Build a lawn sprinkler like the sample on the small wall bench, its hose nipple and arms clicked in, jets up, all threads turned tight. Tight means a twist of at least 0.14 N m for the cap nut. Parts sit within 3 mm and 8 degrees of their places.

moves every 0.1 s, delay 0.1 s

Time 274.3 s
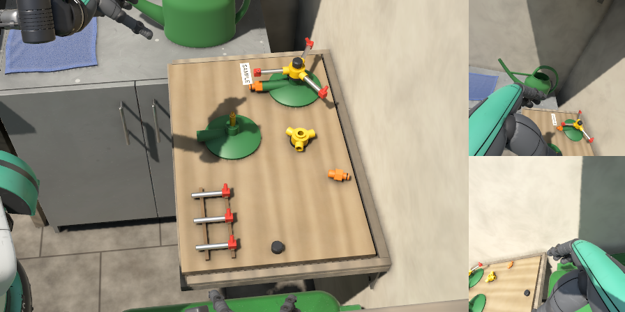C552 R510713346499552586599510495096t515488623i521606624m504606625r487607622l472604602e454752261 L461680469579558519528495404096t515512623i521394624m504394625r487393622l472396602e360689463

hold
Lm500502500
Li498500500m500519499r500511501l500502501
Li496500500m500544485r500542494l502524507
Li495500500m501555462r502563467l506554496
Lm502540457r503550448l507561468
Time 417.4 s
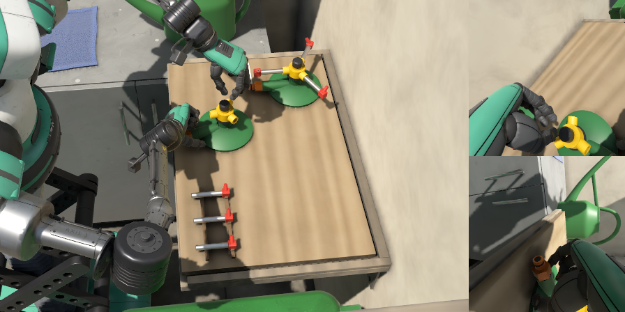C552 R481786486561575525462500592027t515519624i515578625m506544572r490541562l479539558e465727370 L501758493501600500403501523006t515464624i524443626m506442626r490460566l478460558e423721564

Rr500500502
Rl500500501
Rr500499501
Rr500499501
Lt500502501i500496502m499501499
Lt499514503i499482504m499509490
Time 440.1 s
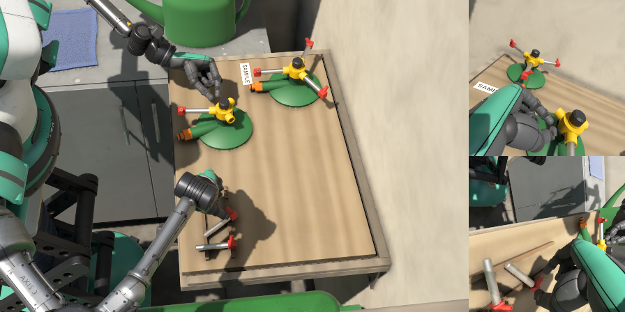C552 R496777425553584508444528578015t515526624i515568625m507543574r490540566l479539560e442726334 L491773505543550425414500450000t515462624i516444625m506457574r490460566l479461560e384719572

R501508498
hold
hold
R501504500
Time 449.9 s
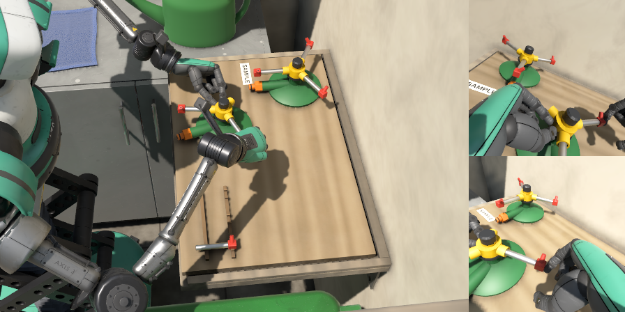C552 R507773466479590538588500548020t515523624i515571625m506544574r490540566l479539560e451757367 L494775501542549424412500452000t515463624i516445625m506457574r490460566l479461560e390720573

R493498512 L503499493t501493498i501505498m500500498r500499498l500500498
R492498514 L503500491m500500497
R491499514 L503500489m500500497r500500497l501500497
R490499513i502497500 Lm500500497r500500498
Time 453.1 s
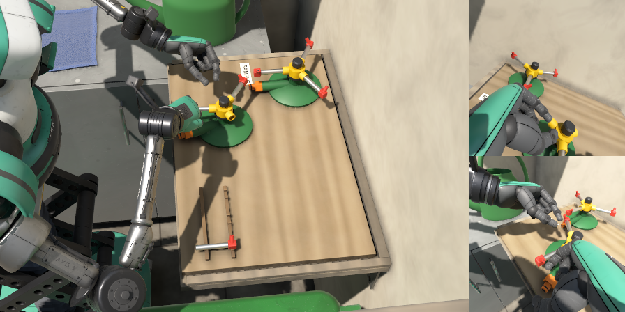C552 R469767481469588536574499567029t515517624i515577625m506544574r490540566l479539560e449761370 L489763508544549425414500450004t515467624i516439625m506456574r490460566l479461559e376716572

R521498448485478482500
R521503445486478480500
R520505445488478479500
R519506445490478478500
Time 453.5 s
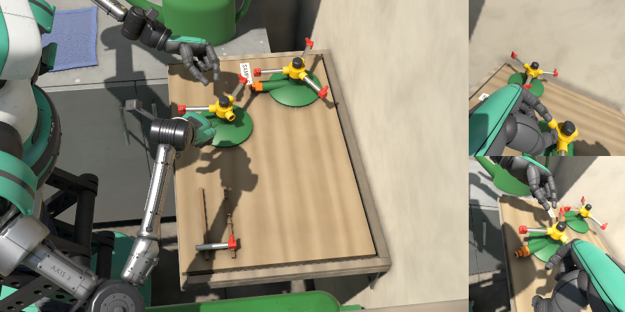C552 R478766458488599509550498587029t515517624i515577625m506544574r490540566l479539560e451751357 L489763508544549425414500450004t515467624i516439625m506456574r490460566l479461559e376716572

R520507444491479477500
R519508443493479477500
R519508443495478477500
R519509446497479477500
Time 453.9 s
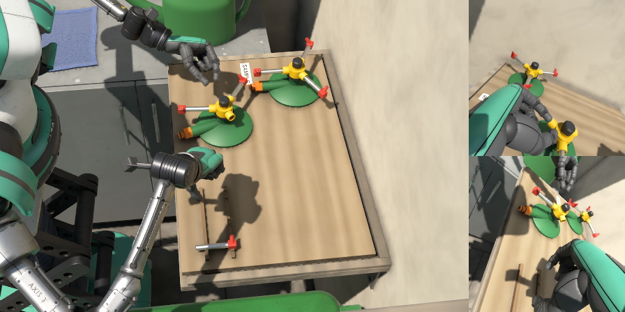C552 R488769434521598498520498598029t515517624i515577625m506544574r490540566l479539560e439745338 L489763508544549425414500450004t515467624i516439625m506456574r490460566l479461559e376716572

R518511452499482479500
R515515463500486484500
R511518478500492491500
R507515490499497496500
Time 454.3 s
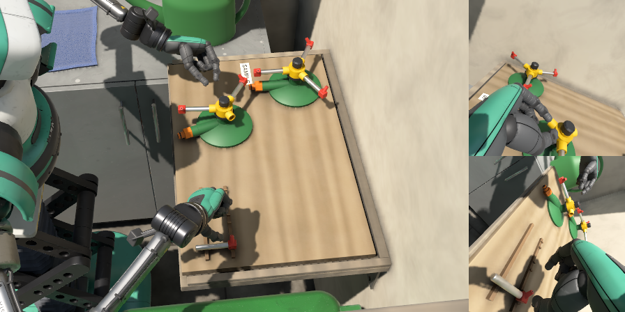C552 R496773414549587505493498600029t515517624i515577625m506544574r490540566l479539560e423737324 L489763508544549425414500450004t515467624i516439625m506456574r490460566l479461559e376716572

R503508496499499499500
R501502499
hold
hold
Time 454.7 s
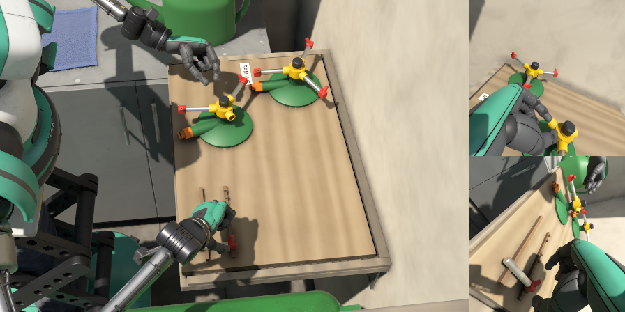C552 R498778411552585506490499599029t515517624i515577625m506544574r490540566l479539560e421737324 L489763508544549425414500450004t515467624i516439625m506456574r490460566l479461559e376716572

R498505499500499502500t500505500i500496500
R496511498499498505500
R496515498499499505500i500496500
R496515499499499504500t500503500i500496500
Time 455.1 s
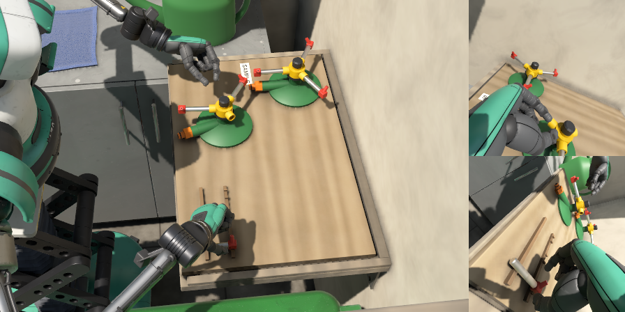C552 R497781410548588506488499599023t515521624i515574625m506544574r490540566l479539560e421738324 L489763508544549425414500450004t515467624i516439625m506456574r490460566l479461559e376716572

R497513499t500503500i500496500
R499509500i500496500
R500505500t500503500i500496500
Rt500503500i500496500
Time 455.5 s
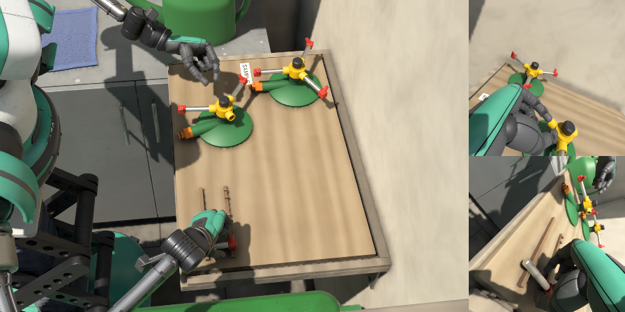C552 R496786410546589506488499599018t515524624i515569625m506544574r490540566l479539560e421739325 L489763508544549425414500450004t515467624i516439625m506456574r490460566l479461559e376716572

Rt500503500i500496500
Rt500503500i500496500
Rt500503500i500496500
Rt500503500i500496500
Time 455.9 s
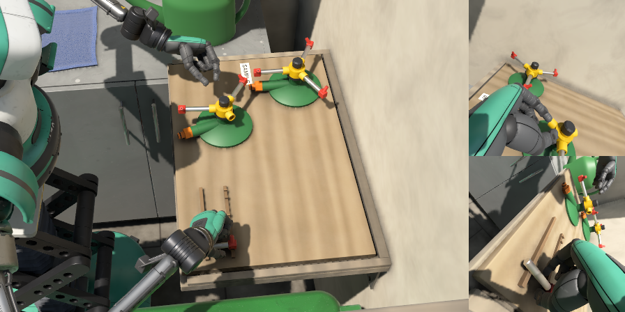C552 R496786410546589506488499599012t515527624i515565625m506544574r490540566l479539560e421740325 L489763508544549425414500450004t515467624i516439625m506456574r490460566l479461559e376716572

Rt500504500i500496500
Rt500504500i500496500
Rt500504500i501495500
Rt500504500i501495500
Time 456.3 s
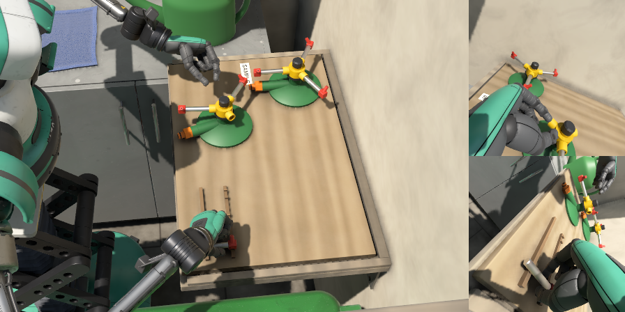C552 R496786410546589506488499599006t515531624i515560625m506544574r490540566l479539560e421740325 L489763508544549425414500450004t515467624i516439625m506456574r490460566l479461559e376716572

Rt500504500i501495500
Rt500499500i500499500
R500498500t501505498i501494497m500500499r500500499l500500499 L500501500t500498500i500502500
R501488503500502500500t501511496i502488495m500500497r500500497l501500497 L501507500500499500500t499496500i500504500
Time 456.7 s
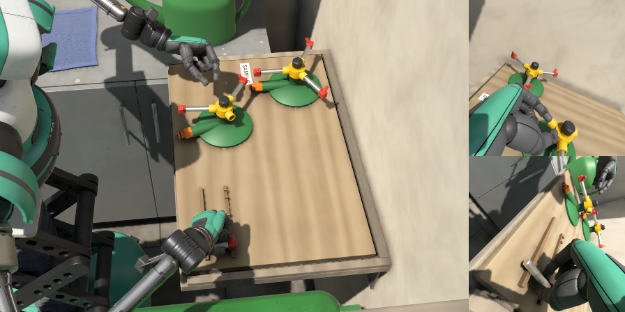C552 R496786410546589506488499599003t515532624i516557626m506544574r490540566l479539560e421739325 L489763508544549425414500450004t515467624i516439625m506456574r490460566l479461559e376716572

R503477509500505500500t501516495i502486494e508495502 L501513500500498500500
R507476527500513500500i502487495m500500497r500500497l501500497 L502518499500498500500t500497499i500503499
R512482545499523500500m500500497r500500497l501500497 L503520498500498500500t502484494i503515494m500500498r500500498l500500499
R517487557499529500500m500500497 L504518498t501497499i501503499m499500500r500501500l501500500
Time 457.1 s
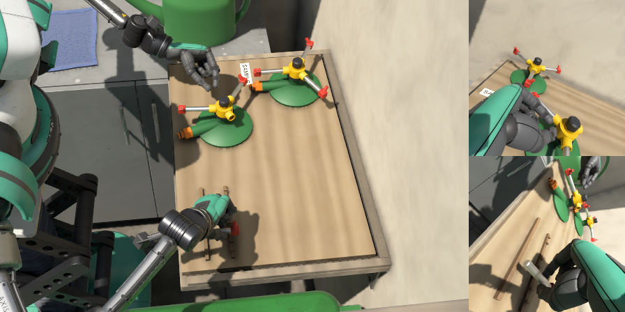C552 R498778418546589499502500600000t515535624i516555625m506544571r490540563l479539556e425740327 L490769507545550426415500448000t515462624i516444625m506456574r490460566l479461559e379718572

R519490560500530499500t502513496m500500497r500500497l500500498 L503513497t501486495i502513495m500500498r500500498l500500499
R519492561500531499500m500500497r500500497l500500498 L502508498t501493498i501506498m500500497r500500497l501500497
R518493561500531498500 L500502499t500502501i500498501
R517493561499531498500m500500497r499501498l500501498 Lt500504502i499496502m500500502r500500502l500500502
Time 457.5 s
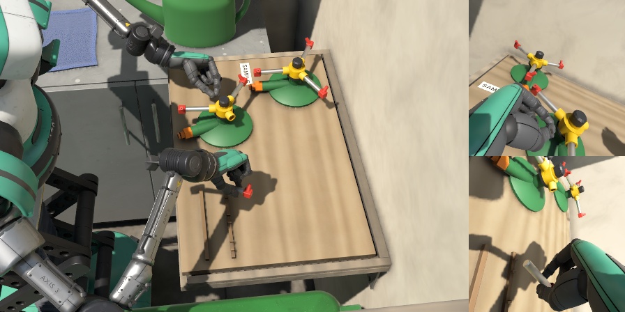C552 R506774442540589479545500589000t515535624i516556625m507544567r491540559l479539553e445752350 L491774507546549426415500447000t515458623i517448624m506456571r490460563l479461557e383719572

R516493560499530499500 Lt500501501i499499501r500500503l500500502
R513494555499527499500m500500497 Lt500502501i499498501m500500503l500500503
R509497547500523498500m500501498r500501499l500501499 Lr500500501
R502500536500515498500 Li500499500
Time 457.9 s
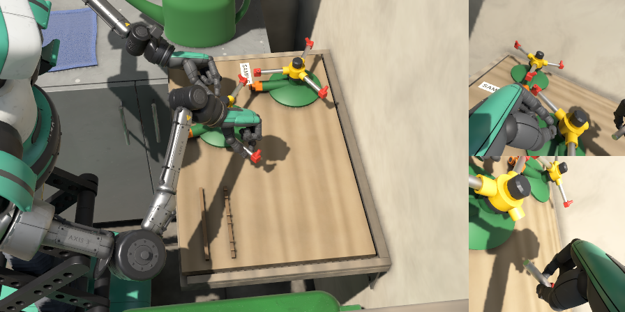C552 R512772463529589465575501566000t515535624i516556625m507544564r490541558l479540552e458753385 L491774507546550426415500447000t515461624i516445625m506456574r490460565l479461559e383719572

R497502525500507499500
R496502513500503500500r500501499l500501499
hold
hold
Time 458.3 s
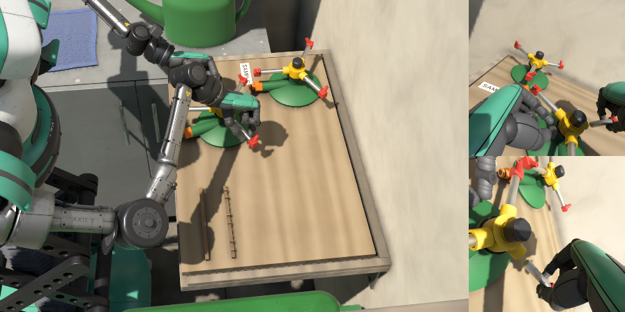C552 R511772474525589461584500554001t515535624i516556625m507545563r490542557l478541551e458751401 L491774507546550426415500447000t515462624i516444625m506456574r490460566l479461560e383719572

hold
R499502503501502499500e503495501 L502501497
R498503506501504499500e503493504 L503503494
R497502506501504499500e503494504 L503503494
R497500505e503494503 L503502495
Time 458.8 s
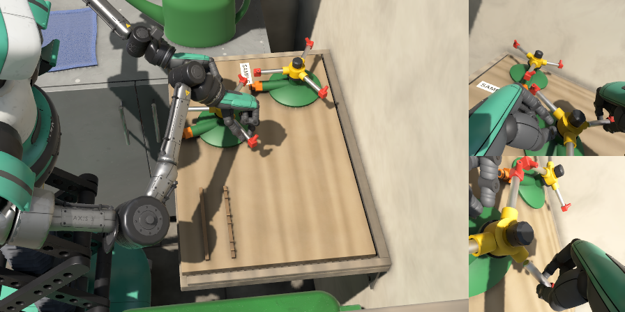C552 R511773476524589461586499551001t515535624i516556625m507545563r490542556l478542551e459749401 L492774505546550426415500447000t515462624i516444625m506456574r490460566l479461560e385719572

R496500505e503494502 L502502496
R496499505e502493502 L501501497
R496500505502500502500e502495501 L501501498
R497501505503500503500e502496499 L501500498
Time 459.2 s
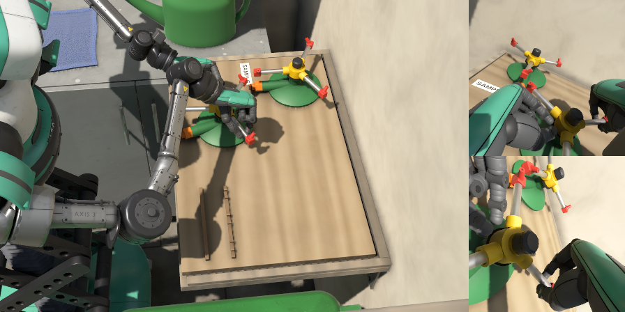C552 R510774478524589461587498550001t515535624i516556625m507545563r490542556l478542551e460747402 L493775504546549426415500447000t515462624i516444625m506456574r490460566l479461560e388720573

R498502504503500502500e502496498
R499500502502500501500e502495497
hold
Rt503514495r500501500
